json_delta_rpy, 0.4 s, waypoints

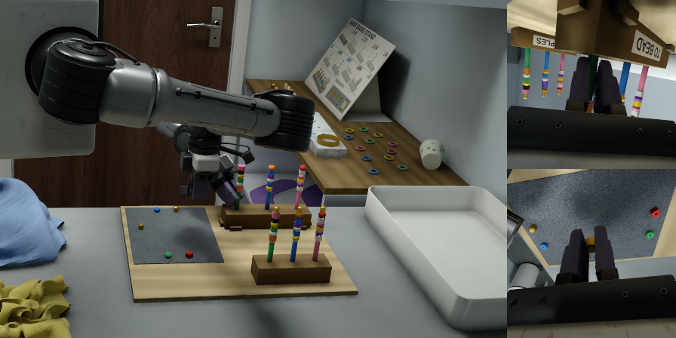R 383 96 122, 0 0 -100, -15 -99 0, 11. L 487 138 77, 40 -71 -58, 87 49 0, 10. Base. Camera -179 -1295 831, 41 82 -39, 91 -40 11

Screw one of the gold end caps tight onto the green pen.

{"right": {"position": {"x": 56.3, "y": 16.7, "z": 72.1}, "rotation": {"roll": -0.1, "pitch": 0.0, "yaw": 38.3}, "grip": 0.08}, "left": {"position": {"x": -0.2, "y": -0.1, "z": -0.2}, "rotation": {"roll": 0.1, "pitch": 0.1, "yaw": 0.1}, "grip": 0.05}, "base": {"forward": 0.0, "left": -0.1, "turn_left": 0.0}}
